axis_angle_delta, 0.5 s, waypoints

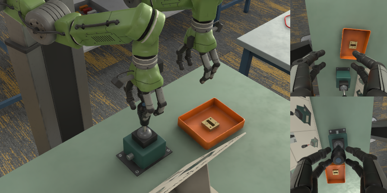R 460 -172 188, 0 0 -100, -94 34 0, 36, tips 18 -26 146, 18 26 147, -18 26 146, -18 -26 147. L 487 66 180, 0 0 -100, 97 -26 0, 70, tips 19 43 146, 18 -43 146, -18 -43 147, -18 42 146. Base. Camera 854 -740 827, -43 62 -65, 82 57 0

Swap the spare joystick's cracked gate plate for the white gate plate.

right position: 0.0 0.0 0.2; rotation: 0.00 0.00 1.00 59.7; index: 0.0 0.1 0.0; middle: 0.0 0.0 0.0; ring: 0.0 0.0 0.0
left position: 0.0 0.0 0.0; thumb: 0.0 0.1 0.0; index: 0.0 0.0 0.0; middle: 0.0 -0.1 0.0; ring: 0.0 0.0 0.0
base: 0.0 0.0 0.0
